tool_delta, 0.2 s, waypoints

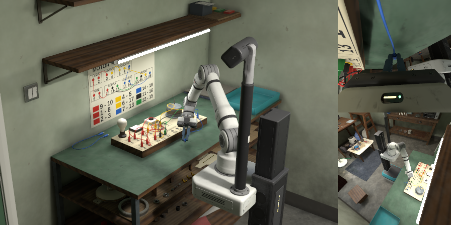R 102 1291 2572, -13 73 -67, 98 0 -20, 12. Base. Camera 1337, 0 40 92, 100 -1 0

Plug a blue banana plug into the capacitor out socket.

R469500467501499499488 B500500500
